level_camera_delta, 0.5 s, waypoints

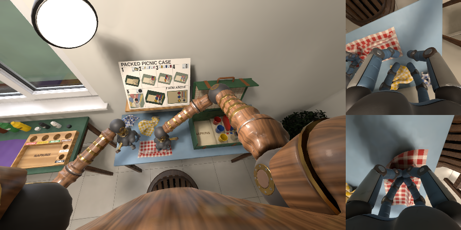R -77 966 302, 0 100 0, -62 0 -78, 6, tips 0 -14 174, 10 -4 171, -1 11 172, -11 1 171. L -313 867 300, 0 100 0, -86 0 -52, 36, tips 0 28 179, 28 0 179, 0 -28 179, -28 0 179. Base. Camera 1006, 0 84 54, 100 0 0

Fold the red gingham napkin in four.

R499512499500500500494t500511492i485504489m501482487r517499489 L500500500500500500501i499500500m500501500r501500500 B500500500
